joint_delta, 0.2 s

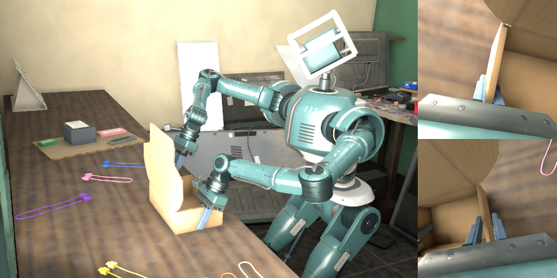R joints 106 41 -113 107 75 -59 71, 529 -145 903, 45 11 -89, 5 -99 -10, 22. L joints 77 32 -89 98 -124 77 -108, 532 108 819, 40 0 -92, 3 -100 1, 9. Torso joints 323. Base. Camera 1026 1261 1516, -39 -87 -31, -92 40 3

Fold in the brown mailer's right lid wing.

R482609534505521605445500 L485499489491477480507497 T499
